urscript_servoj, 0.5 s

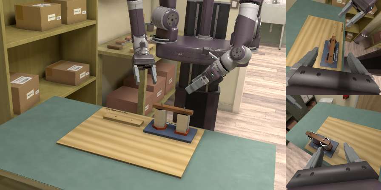R joints 46 0 69 123 117 52 -15, 306 -218 1065, 67 32 -67, 44 -90 1, 66. L joints -7 23 40 95 68 51 28, 381 -15 1097, -13 -71 -69, -98 18 0, 94. Torso joints 881. Camera 1643 23 1544, -91 -17 -37, -21 98 6
servoj([0.8061, -0.0065, 1.2119, 2.1401, 2.0451, 0.9151, -0.2548]) # right
rq_move(77) # right
servoj([-0.1242, 0.4097, 0.6949, 1.6649, 1.1948, 0.8926, 0.4856]) # left
rq_move(0) # left
set_torso([0.881])

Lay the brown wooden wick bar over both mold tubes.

halt
